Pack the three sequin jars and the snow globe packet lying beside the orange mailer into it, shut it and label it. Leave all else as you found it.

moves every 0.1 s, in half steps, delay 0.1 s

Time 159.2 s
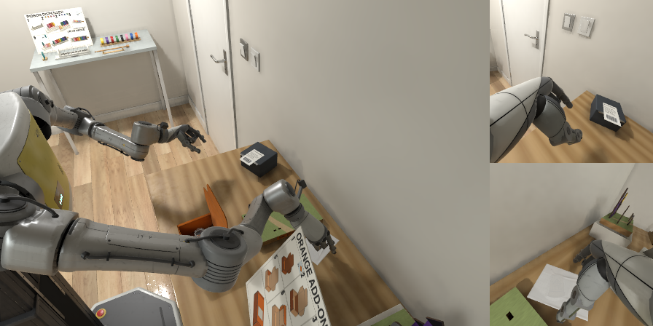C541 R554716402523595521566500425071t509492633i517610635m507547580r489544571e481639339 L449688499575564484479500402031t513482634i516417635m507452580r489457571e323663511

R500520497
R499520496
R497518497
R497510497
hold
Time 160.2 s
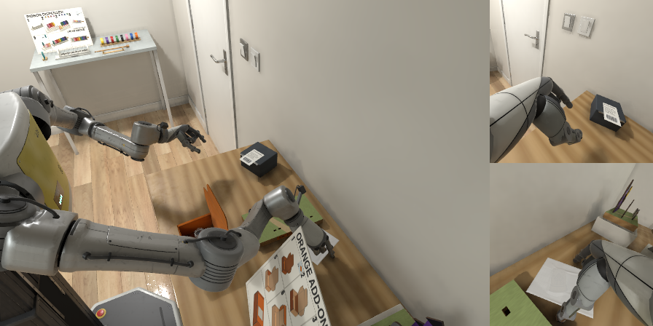C541 R554722402522595521566501425071t509492633i517611635m507547580r489544571e479643341 L449688499575564484479500402031t513482634i516417635m507452580r489457571e323663511

hold
hold
Ri499499500
R497502497499500499500
hold
Ri500499500
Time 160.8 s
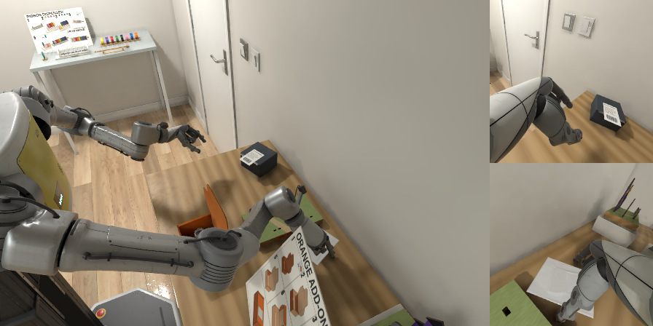C541 R554723402522595522566502425071t509492633i516611634m507547580r489544571e479643341 L449688499575564484479500402031t513482634i516417635m507452580r489457571e323663511

hold
Ri500498500
Rt501503501i500494502
Rt501507501i500491502
Rt502510500i500487501
Rt502513501i500486501
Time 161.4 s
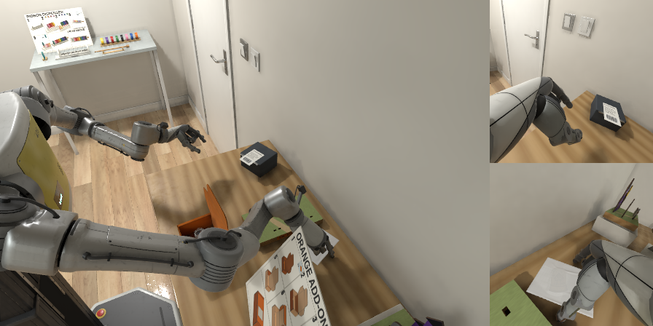C541 R554722402522595521566502425068t509493633i517608635m507547580r489544571e480643341 L449688499575564484479500402031t513482634i516417635m507452580r489457571e323663511

Rt502512500i500487500
Rt502513500i499488500
Rt502513500i499487500
Rt502514501i499486501
Rt502513501i500486501
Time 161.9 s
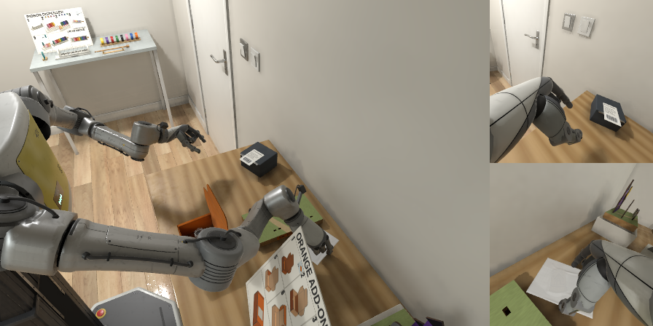C541 R554722402522595521566501425047t512507633i516594635m507547580r489544571e480643341 L449688499575564484479500402031t513482634i516417635m507452580r489457571e324663511

Rt500501500i500488500
Ri500501500
Rt500505500i501497500m500500499r500500499
Rt501510500i501493499m500500496r500500497
Rt501509500
Rt500509500m500500496r500500497
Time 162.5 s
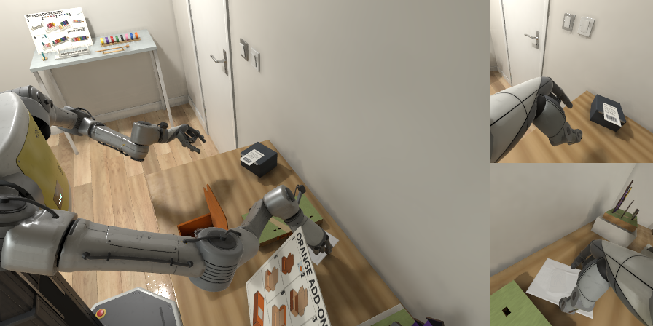C541 R554722402523595521566501425044t512509634i516591636m507547579r489544570e480643341 L449688499575564484479500402031t513482634i516417635m507452580r489457571e324663511

Rt500509500i500492500m500500497r500500497
R500504497
R500484497t500509500m500500497r500501497e506488500
R500462497e513474490
R499438499t500508500m500500497r500501497e515466481
